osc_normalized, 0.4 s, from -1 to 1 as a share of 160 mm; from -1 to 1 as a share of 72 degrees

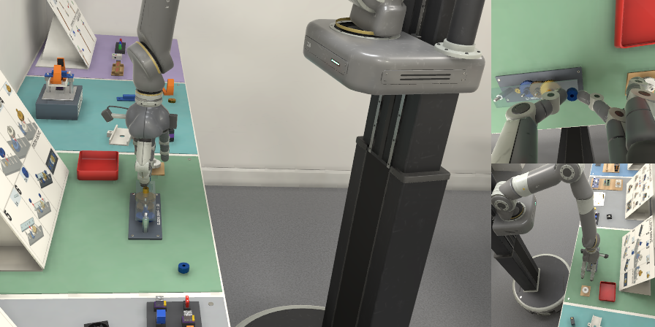R 479 -153 834, 0 0 -100, -34 -94 0, 16, tips 0 -22 176, 30 102 174, 0 17 178, -30 103 173. Camera 750 1143 1502, -33 -84 -43, -94 33 10

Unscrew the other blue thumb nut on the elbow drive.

[0.010, 0.001, -0.002, 0.002, -0.001, 0.698, 0.99, 0.000, 0.000, 0.000, 0.000, 0.000, 0.000, 0.000, 0.000, 0.000, 0.000, -0.035, 0.019]
